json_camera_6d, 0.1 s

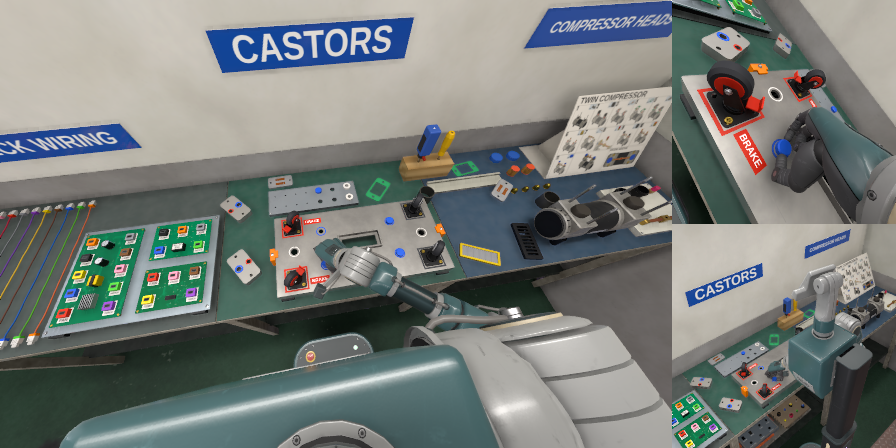R -29 125 703, -2 48 88, -64 -68 36, 11, tips 17 28 107, 18 64 108, 7 43 69, -10 41 61, -21 40 55. Base. Head -10 60. Camera 717, 1 -50 -87
{"arm": {"position": [-0.029, 0.125, 0.703], "rotation": [-0.770, 0.551, -0.322, -0.638, -0.682, 0.357], "gripper": 0.011, "thumb": [0.017, 0.028, 0.107], "index": [0.018, 0.064, 0.108], "middle": [0.007, 0.043, 0.069], "ring": [-0.010, 0.041, 0.061], "little": [-0.021, 0.040, 0.055]}, "base": [0.000, 0.000, 0.000], "head": [-0.175, 1.046]}

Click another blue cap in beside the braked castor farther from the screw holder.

{"arm": {"position": [-0.029, 0.125, 0.703], "rotation": [-0.770, 0.551, -0.322, -0.637, -0.683, 0.357], "gripper": 0.010, "thumb": [0.017, 0.028, 0.106], "index": [0.018, 0.063, 0.108], "middle": [0.007, 0.043, 0.068], "ring": [-0.010, 0.041, 0.061], "little": [-0.021, 0.040, 0.055]}, "base": [0.000, 0.000, 0.000], "head": [-0.173, 1.045]}
